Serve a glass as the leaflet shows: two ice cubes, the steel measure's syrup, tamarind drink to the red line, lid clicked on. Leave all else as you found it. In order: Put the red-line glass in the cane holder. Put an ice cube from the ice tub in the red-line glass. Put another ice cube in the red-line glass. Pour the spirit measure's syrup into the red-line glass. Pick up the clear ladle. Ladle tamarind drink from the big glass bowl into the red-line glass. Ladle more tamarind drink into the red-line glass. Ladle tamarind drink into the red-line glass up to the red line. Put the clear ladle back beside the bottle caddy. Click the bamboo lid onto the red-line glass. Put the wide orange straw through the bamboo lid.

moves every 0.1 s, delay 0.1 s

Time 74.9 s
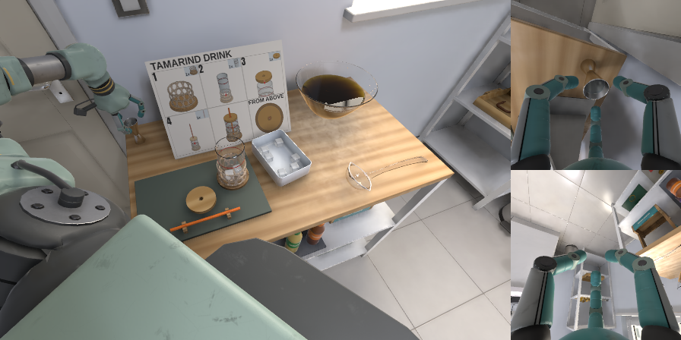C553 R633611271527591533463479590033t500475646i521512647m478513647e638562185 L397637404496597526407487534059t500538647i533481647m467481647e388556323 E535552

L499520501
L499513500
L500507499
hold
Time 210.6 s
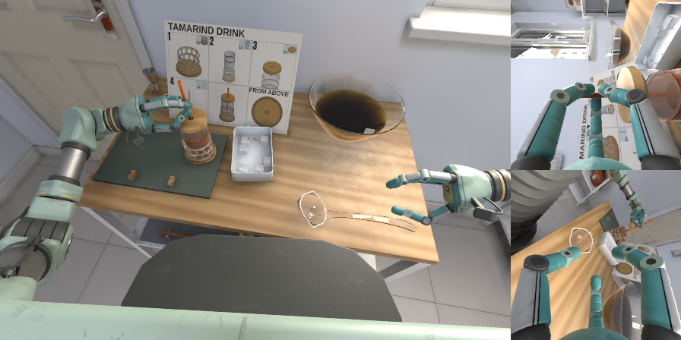C556 R576613311408538512493454589055t500465647i531518647m469518647e643572236 L457605368597500525513586451009t500513646i510495646m487493647e401612283 E503556

hold
hold
hold
hold
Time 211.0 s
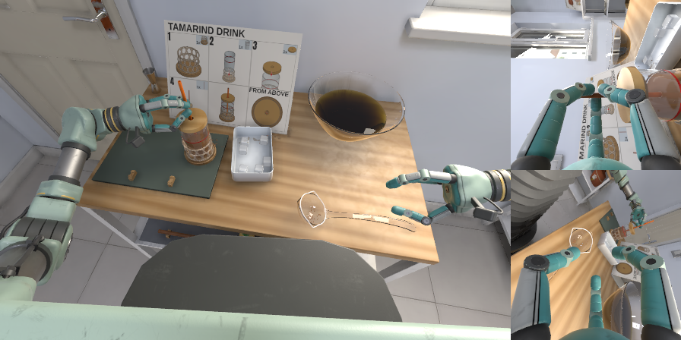C556 R576613311408538512493454589055t500465647i531518647m469518647e643572236 L457605368597500525513586451009t500513646i510495646m487493647e401612283 E503556

hold
hold
hold
hold
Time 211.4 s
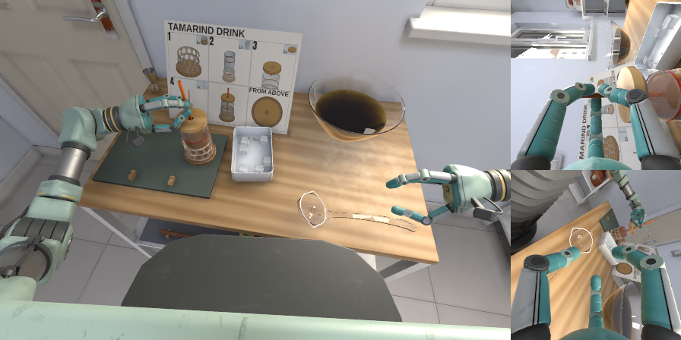C556 R576613311408538512493454589055t500465647i531518647m469518647e643572236 L457605368597500525513586451009t500513646i510495646m487493647e401612283 E503556

hold
hold
hold
hold
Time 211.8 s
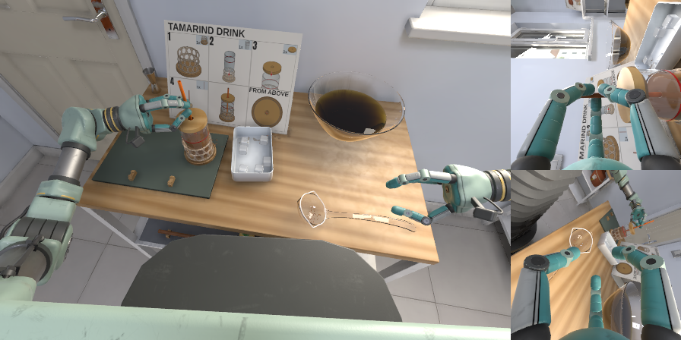C556 R576613311408538512493454589055t500465647i531518647m469518647e643572236 L457605368597500525513586451009t500513646i510495646m487493647e401612283 E503556

hold
hold
hold
hold
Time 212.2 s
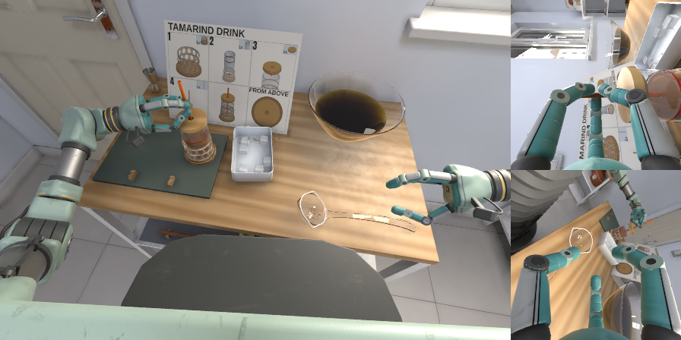C556 R576613311408538512493454589055t500465647i531518647m469518647e643572236 L457605368597500525513586451009t500513646i510495646m487493647e401612283 E503556

hold
hold
hold
hold
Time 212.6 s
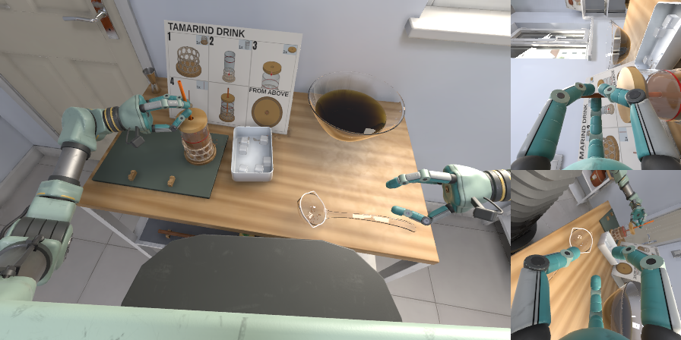C556 R576613311408538512493454589055t500465647i531518647m469518647e643572236 L457605368597500525513586451009t500513646i510495646m487493647e401612283 E503556

hold
hold
hold
hold
